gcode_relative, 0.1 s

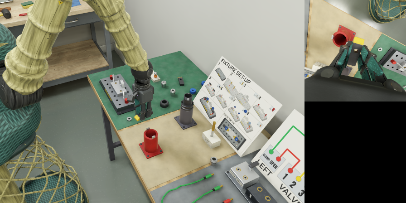R 439 -483 1036, -1 -1 -100, 25 97 -1, 26. Camera -215 -1115 1894, 57 50 -66, 66 -75 0

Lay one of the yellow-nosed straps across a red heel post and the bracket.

G91 G1 X9.8 Y21.2 Z-0.6 A0.2 B0.3 C3.9 S1.5
